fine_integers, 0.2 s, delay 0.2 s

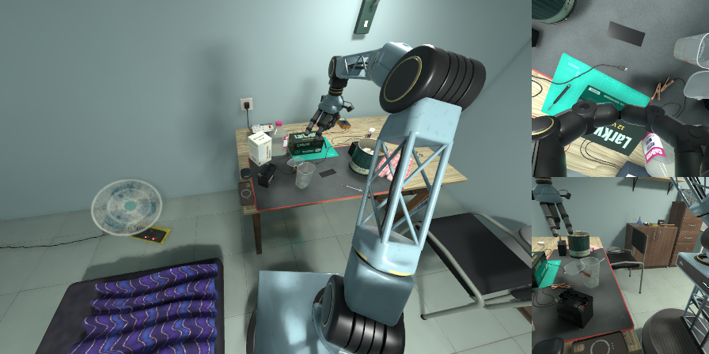R 820 -78 985, -6 -2 -100, -62 78 2, 1, tips 0 -14 158, 30 110 168, 0 10 160, -30 110 168. Base. Head 2 48. Camera 18 206 1498, 67 2 -74, 3 -100 0
81996,-7763,98480,10159,-29072,0,131,0,-1415,15796,3034,10975,16807,0,1046,16026,-3034,11028,16801,0,0,0,338,8391

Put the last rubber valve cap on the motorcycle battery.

85398,430,104216,12368,-25518,1785,6,0,-1246,15682,3034,10811,16865,0,683,15832,-3034,10892,16861,-13,1,2,353,8392
